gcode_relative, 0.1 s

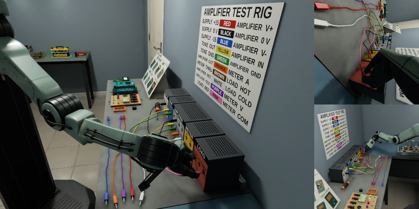R 815 150 85, 60 38 -71, -63 77 -12, 0, tips 18 42 148, 22 69 150, 8 54 76, -14 52 67. Base. Camera 944 -334 576, -44 78 -44, 87 49 1

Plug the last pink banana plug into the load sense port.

G91 G1 X1.6 Y1.0 Z1.4 A-0.5 B1.0 C0.0 S0.5
